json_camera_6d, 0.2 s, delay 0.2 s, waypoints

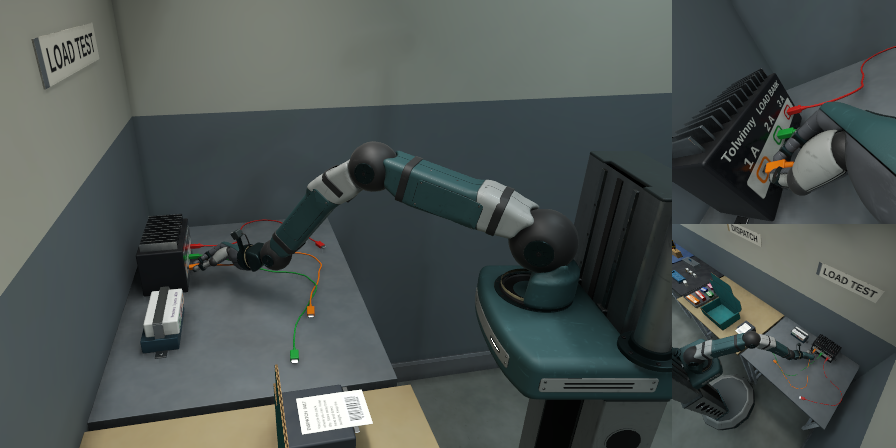R -359 105 1295, -92 40 -3, -18 -33 93, 0, tips 11 36 124, 16 57 126, 7 45 63. Base. Camera 705, 0 -90 -43
{"arm": {"position": [-0.359, 0.105, 1.295], "rotation": [-0.359, -0.855, -0.376, -0.178, -0.332, 0.926], "gripper": 0.000, "thumb": [0.011, 0.036, 0.124], "index": [0.016, 0.057, 0.126], "middle": [0.007, 0.045, 0.063]}, "base": [0.000, 0.000, 0.000]}

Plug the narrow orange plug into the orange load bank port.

{"arm": {"position": [-0.361, 0.104, 1.292], "rotation": [-0.369, -0.865, -0.339, -0.168, -0.296, 0.940], "gripper": 0.000, "thumb": [0.018, 0.064, 0.112], "index": [0.022, 0.027, 0.111], "middle": [0.007, 0.045, 0.063]}, "base": [0.000, 0.000, 0.001]}
